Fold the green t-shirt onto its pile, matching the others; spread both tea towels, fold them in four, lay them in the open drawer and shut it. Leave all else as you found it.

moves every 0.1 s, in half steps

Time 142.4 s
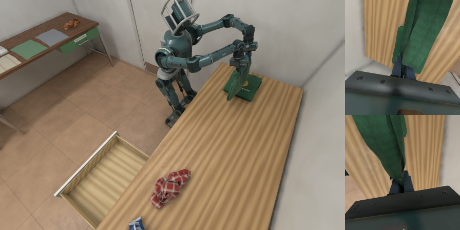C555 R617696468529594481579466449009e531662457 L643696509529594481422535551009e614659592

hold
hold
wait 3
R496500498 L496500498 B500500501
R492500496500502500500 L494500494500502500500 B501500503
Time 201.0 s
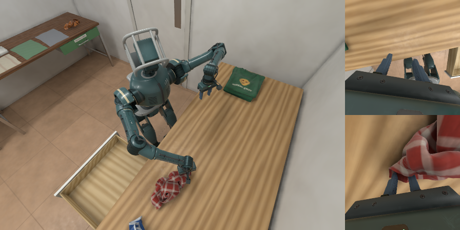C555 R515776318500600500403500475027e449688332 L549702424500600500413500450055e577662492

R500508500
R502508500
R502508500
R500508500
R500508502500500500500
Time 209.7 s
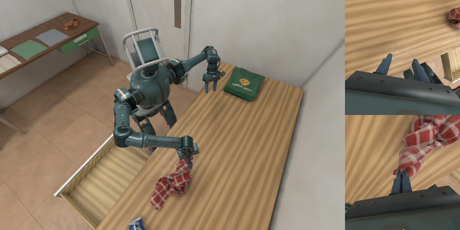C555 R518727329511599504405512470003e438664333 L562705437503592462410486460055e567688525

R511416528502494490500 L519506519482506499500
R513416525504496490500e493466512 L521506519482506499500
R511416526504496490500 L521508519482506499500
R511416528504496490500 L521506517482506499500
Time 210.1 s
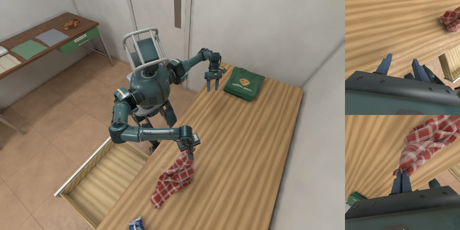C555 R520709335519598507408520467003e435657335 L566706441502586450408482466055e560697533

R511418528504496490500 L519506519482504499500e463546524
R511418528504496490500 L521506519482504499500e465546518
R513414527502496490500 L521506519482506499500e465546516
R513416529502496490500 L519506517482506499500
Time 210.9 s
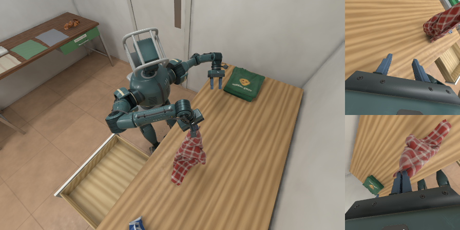C555 R526674349534593512414536463003e436646342 L573709446501570429405478477055e545714540

R522420547503496486500 L516506501482504497500
R520422545501496486500 L514506499482502497500
R522418545501496484500 L516506499482502495500
R522418545503498484500e515472531 L514506501482502495500
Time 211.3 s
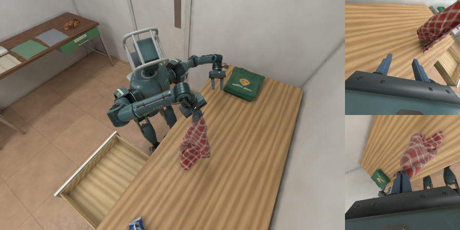C555 R531658358543589515420545461003e439641347 L576710446501561420404479483055e540719541

R522416547503496486500e518470535 L514506501480502497500
R522418547503496486500e520470537 L514506501480502497500
R522418547503496486500 L516506501482504495500
R522418545503496486500 L516508501482504495500
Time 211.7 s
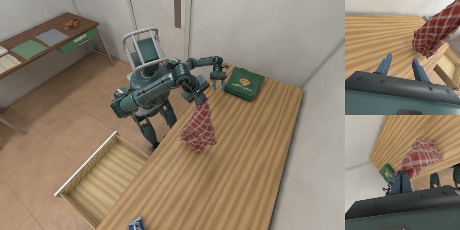C555 R535640368552584518426554461003e443635355 L579712447501549413403480488055e535725540

R522420545503496486500 L514506501482502495500
R522420545501498484500 L514506503482502497500
R520418547501498484500 L514506503480502497500e485534483
R520418545503496486500 L514506501480502497500e485532485
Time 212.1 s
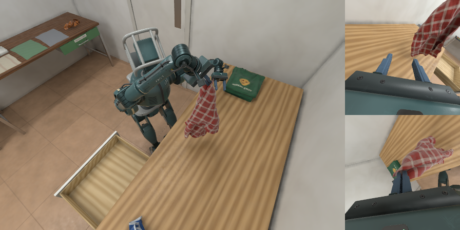C555 R539623378560578521433562460003e450630365 L582713447500537407402481492055e531731538

R520428541503496488500 L512506501484502495500e488520493
R520434537503498488500 L512504501486502497500e490504500
R515446529502498490500 L510504502488502497500e492500502
R507470516 Le494498502
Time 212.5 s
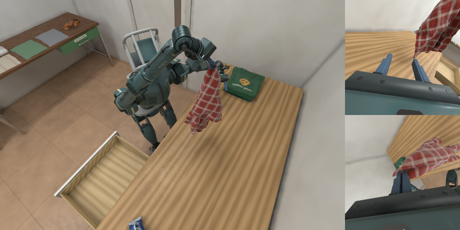C555 R542609386565572524439568460003e459627381 L585714447500526404401483496055e529734537

hold
hold
R500500496
R502500500500500498500
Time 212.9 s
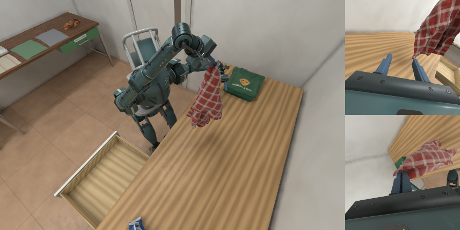C555 R543609386565572524440569460003e460627382 L585714447500526403401484496055e529734537

hold
hold
hold
hold
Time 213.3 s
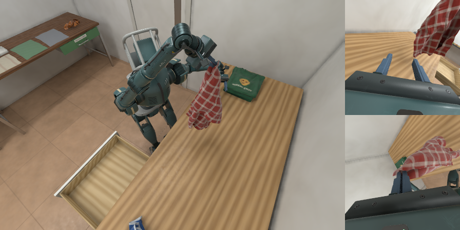C555 R543609386566571524440569460003e459627381 L585714447500526403401484496055e529734537

hold
hold
hold
hold
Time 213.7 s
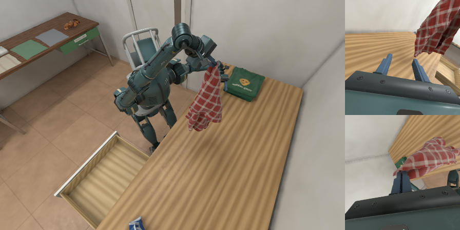C555 R543609386566571524440569460003e459627381 L585714447500526403401484496055e529734537

hold
hold
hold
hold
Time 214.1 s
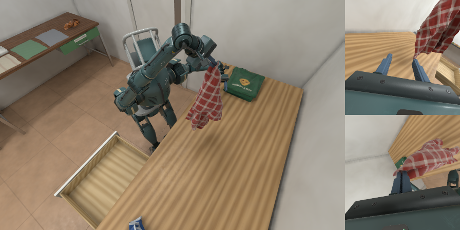C555 R543609386566571524440569460003e459627381 L585714447500526403401484496055e529734537

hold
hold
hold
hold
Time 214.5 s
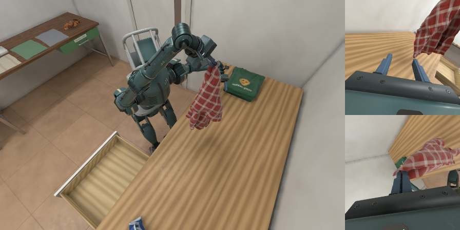C555 R543609386566571524440569460003e459627381 L585714447500526403401484496055e529734537

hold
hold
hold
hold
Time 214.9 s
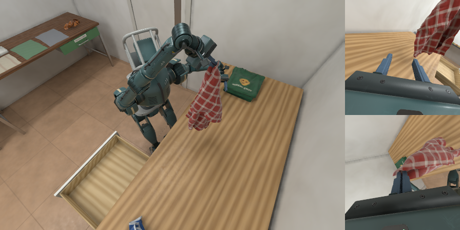C555 R543609386566571524440569460003e459627381 L585714447500526403401484496055e529734537

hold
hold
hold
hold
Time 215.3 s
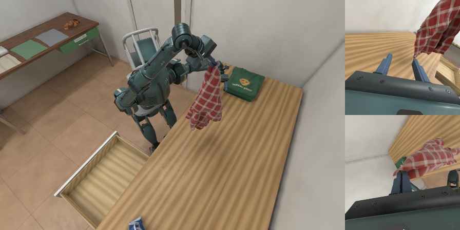C555 R543609386566571524440569460003e459627381 L585714447500526403401484496055e529734537

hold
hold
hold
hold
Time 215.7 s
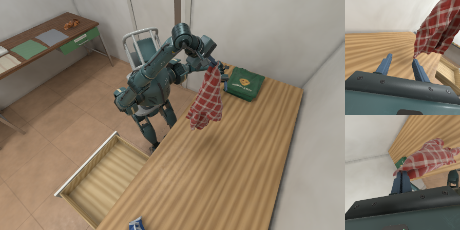C555 R543609386566571524440569460003e459627381 L585714447500526403401484496055e529734537

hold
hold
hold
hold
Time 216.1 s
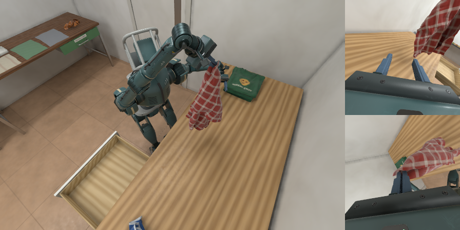C555 R543609386566571524440569460003e459627381 L585714447500526403401484496055e529734537

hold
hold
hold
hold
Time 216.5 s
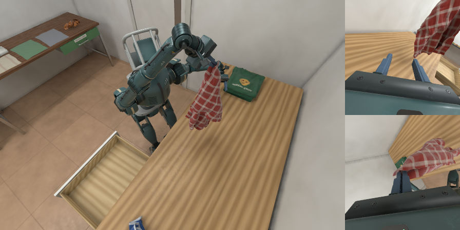C555 R543609386566571524440569460003e459627381 L585714447500526403401484496055e529734537

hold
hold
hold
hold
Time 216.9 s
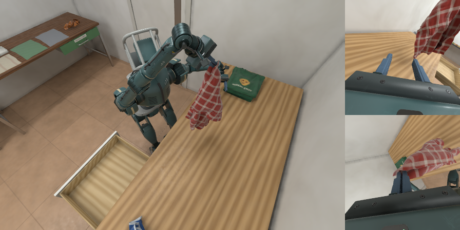C555 R543609386566571524440569460003e459627381 L585714447500526403401484496055e529734537

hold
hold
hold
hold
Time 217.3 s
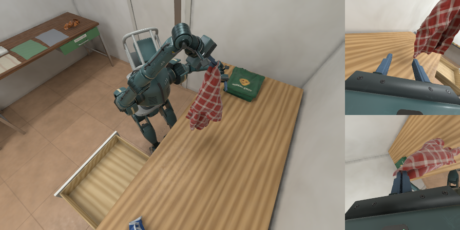C555 R543609386566571524440569460003e459627381 L585714447500526403401484496055e529734537

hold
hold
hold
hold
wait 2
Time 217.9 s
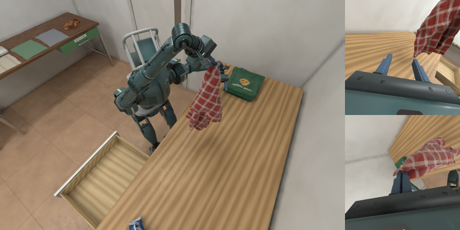C555 R543609386566571524440569460003e459627381 L585714447500526403401484496055e529734537

R502502492500510498500 L494502490500502500500e502488510
R505506482500520498500 L487504479500502498500e503476516
R505510476498524496500 L481506471502504498500
R505510476498524496500 L481506471502504498500
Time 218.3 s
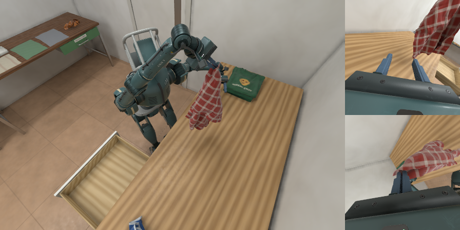C555 R544610383569570516437570466003e455626377 L583715444498526403401485498055e529730539

R505510476498524496500 L483508471502504496500
R507508476500524496500 L485506473502504496500
R505510478500522496500 L483506473
R505510476498522496500e480492497 L483506473500504498500
